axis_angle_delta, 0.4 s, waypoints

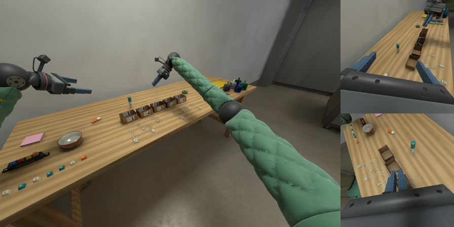R 909 229 214, -30 63 -72, 90 43 0, 7. L 634 524 279, 87 -26 -42, -39 -88 -27, 110. Camera 150 18 469, 83 10 -54, 13 -99 0

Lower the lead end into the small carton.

right position: -0.5 -0.1 -11.6; rotation: -0.54 -0.34 0.77 17.9; gripper: 0.0
left position: 0.0 0.0 0.0; rotation: 0.59 -0.79 -0.19 0.1
